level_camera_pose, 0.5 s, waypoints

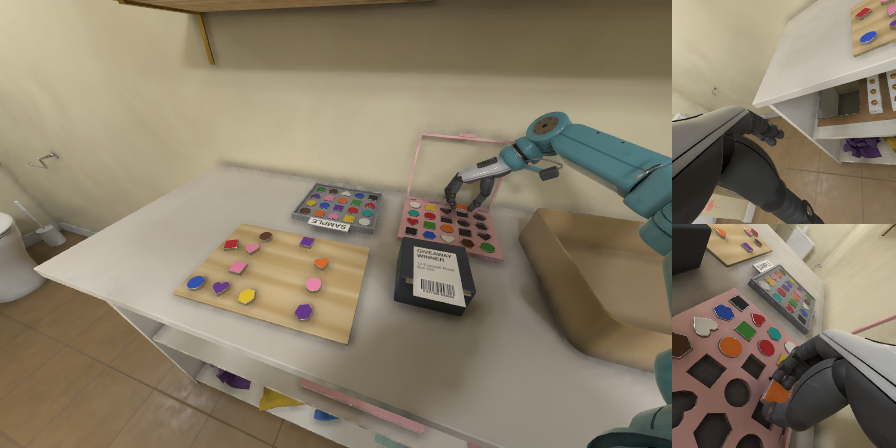R 342 334 509, -2 100 1, -92 -2 38, 26, tips 15 26 124, 23 67 125, 7 67 125. L -446 297 21, 0 100 0, 41 0 -91, 96, tips 15 12 123, 21 -106 124, 4 -106 125. Base. Head -24 38. Camera 380, 0 62 79, 100 0 0
R585583377498600501408498538026t500500500i500500500m500500500 L389574255500600500541500409096t500500500i500500500m500500500 B500500500 E500500

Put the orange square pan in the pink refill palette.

R588586378499600501406499534011t500505499i500498499m500498500 E501500
